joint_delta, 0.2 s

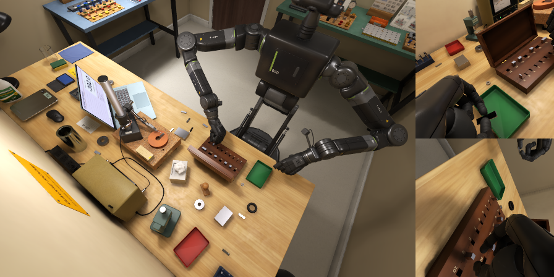R joints 83 51 -113 111 62 -24 -23, 441 -127 825, 42 -4 -90, 2 100 -3, 6, tips 15 32 124, 15 62 125, 6 45 72, -10 41 64, -21 39 59. L joints 16 65 -31 124 63 -46 29, 383 204 870, -7 -35 -93, -94 35 -6, 0, tips 17 -35 106, 19 -55 108, 6 -45 63, -10 -42 56, -22 -41 51. Torso joints 303. Base. Camera 926 139 1712, -45 -29 -84, -59 80 4

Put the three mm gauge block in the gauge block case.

R557504494531589475459501t500500500i500499500m500500502r500499501l500500500 L495446514546372416691500t501494496i501506497m500500500r500500500l500500500 B500500500
